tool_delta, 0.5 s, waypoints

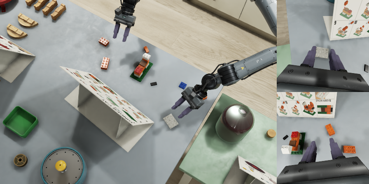R -87 1361 996, -28 71 -65, -92 0 40, 42. L 188 1395 606, -64 66 -40, -53 0 85, 42. Camera 1484, 0 89 45, 100 0 0

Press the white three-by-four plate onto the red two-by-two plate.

R493504506500500499500 L500501500500500500500
